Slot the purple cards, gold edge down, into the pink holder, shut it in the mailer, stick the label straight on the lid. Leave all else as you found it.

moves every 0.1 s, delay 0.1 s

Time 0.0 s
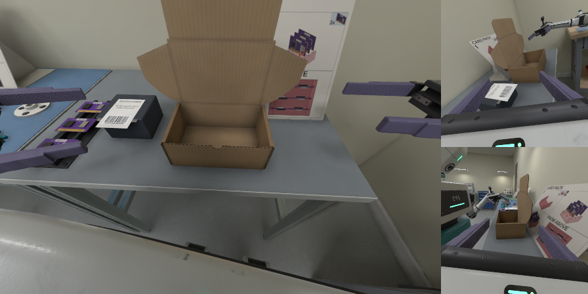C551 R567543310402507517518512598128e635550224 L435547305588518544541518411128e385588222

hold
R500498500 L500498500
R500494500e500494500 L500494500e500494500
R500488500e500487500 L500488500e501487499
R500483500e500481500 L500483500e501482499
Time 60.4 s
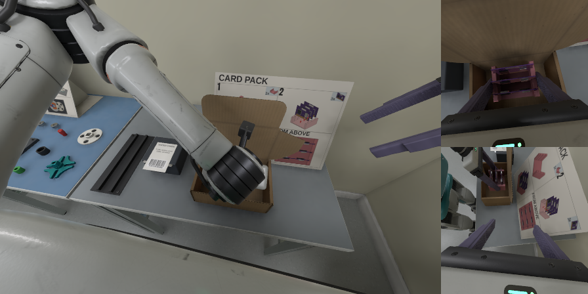C551 R584562308450585520537500593100e634545233 L511606307508587549599500485103e451513311

L500526500e508517503
L500514500500500500519
L500505500
L500501499
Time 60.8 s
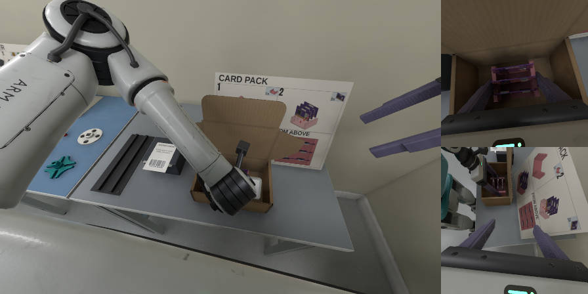C551 R584562308450585520537500593100e634545233 L511618307508586550599500485103e455521312

hold
hold
hold
hold
hold
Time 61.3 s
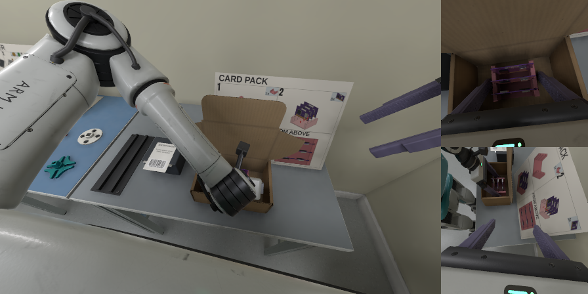C551 R584562308450585520537500593100e634545233 L511619307508587550599500485122e455521312

L498486492
L497471484
L497466482
L497466483e499476493
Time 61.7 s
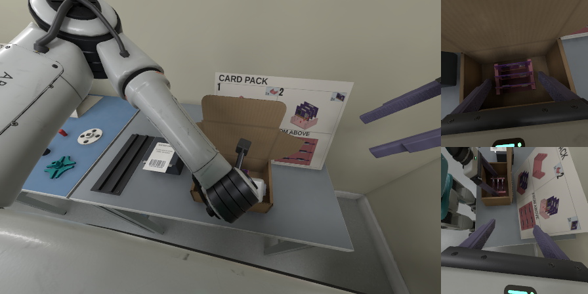C551 R584562308450585520537500593100e634545233 L510610302508587549599500485122e454517312

L498464484
L498463485
L497462487
L498464489
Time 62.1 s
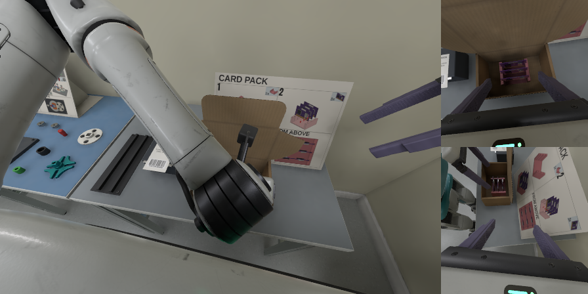C551 R584562308450585520537500593100e634545233 L509594295508586550599500485122e453507309

L499478493
hold
L500500500
hold
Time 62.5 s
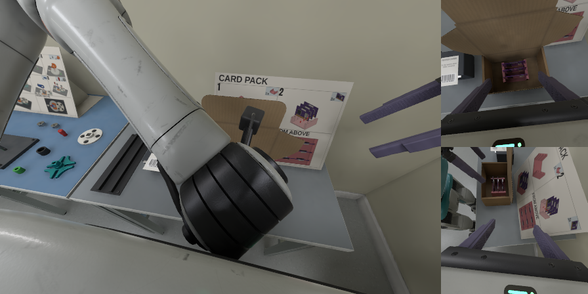C551 R584562308450585520537500593100e634545233 L509586293508587550599500485122e451502306

B499500500
B492500499
B479500498
B465500497
B453500496
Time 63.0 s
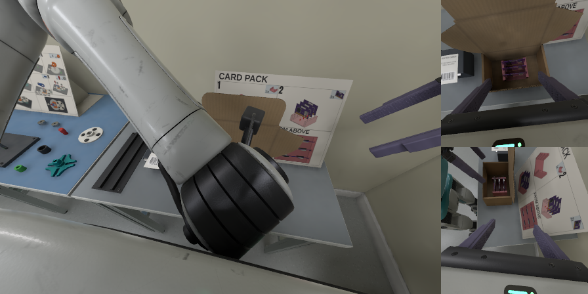C552 R584563307450585519537501593100e634544232 L509586293508587549599500485122e451502305

B446500496
B443500495
B444500495
B449501495
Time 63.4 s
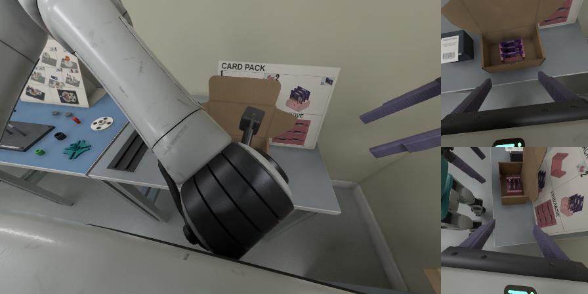C551 R584562308450585520537500593100e634545233 L509586293508587549599500485122e451502306

B459501496
B472500498
B486500499
hold
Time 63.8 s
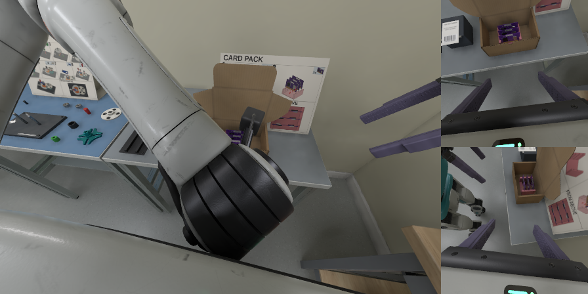C551 R584562308451585520537500593100e634545233 L509586293508586550599500485122e451502307

hold
hold
hold
hold
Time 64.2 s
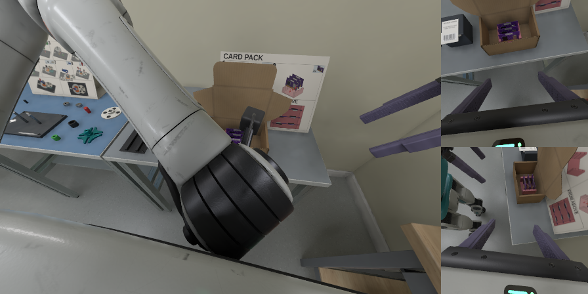C551 R584562308450585520537500593100e634545232 L509586293508587550599500485122e451502306

hold
R499500502500500500492 L499500504500500500488
R496501511499499497500 L492498524500501500500
R494503521498497495483 L485495546500503500476
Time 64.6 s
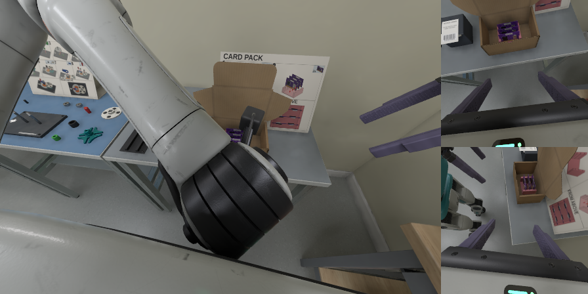C551 R584562308450585520537500593100e634545233 L508586294508587550599500485122e450502307

R491504527498496494500 L480495555500506499500
R491504527499497494491 L479495555500508499467
R492503526499497494500 L478495553500512500500e436513489
R492503526499497494491e486487527 L477495551501516500484e438515484
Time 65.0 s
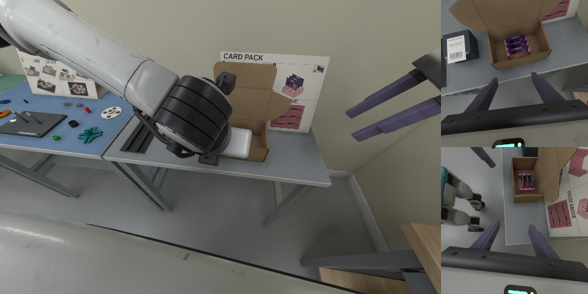C551 R581564318457589515532500595073e628544248 L501584315512587548597499477083e424507307

R491503527499497494500e487482524 L475495550501521499500e440520479
R492502526499497494492e485481523 L474496548501524499487e446521476
R493503525499497494500e483485524 L474496543501526499500e456520476
R493503525499497494492 L476497538501528499488
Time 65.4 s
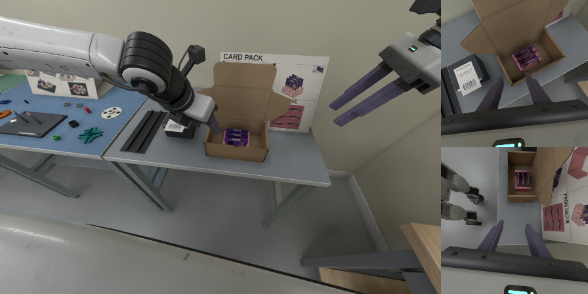C551 R577565330464593510527500596057e621538260 L490582338527587542586498449054e398515298

R493503525499497494500 L478497534502529500500
R493503525499497494494 L479497532502529500500
R492503525499497494500 L480497530501529500500
R492503526499497494500 L480497529501529500500
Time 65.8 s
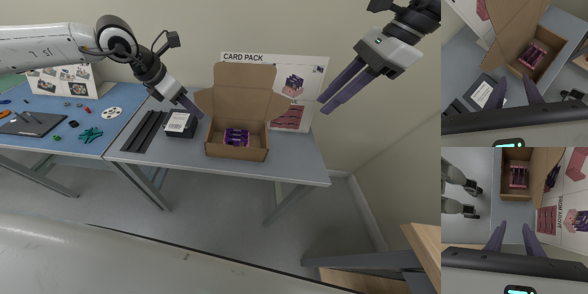C551 R574566341472596506522500598043e611533271 L479581353543586528557498418042e388522293

R492502527500497494500 L481496528501529500500
R493503527500497494497 L481496528501529499497
R493503525499498495500 L482497526502527499500
R494502522499498495500 L484498523502524500500
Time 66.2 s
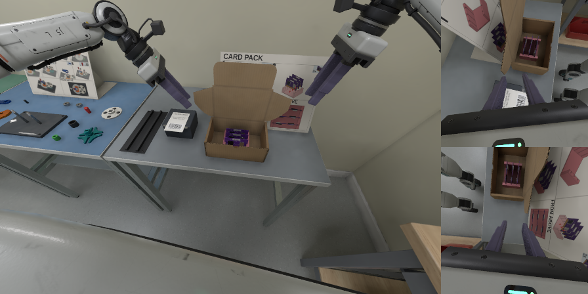C551 R570568353480598503517500599040e596527281 L471579366552585507516498401042e394527299

R495501518500498495500 L487497519501520501500
R497501510 L493498511501511501500
hold
L499500501501500501500
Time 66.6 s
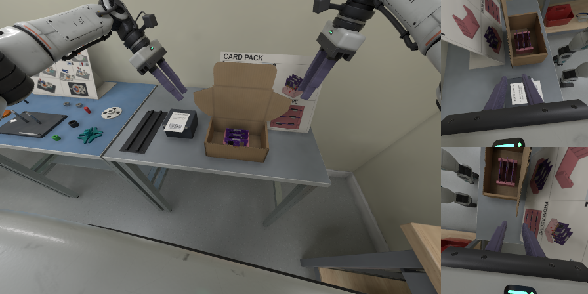C551 R568568360486599501515501599040e581522286 L465578373553584492487499401039e407528307

hold
L499501501
hold
hold
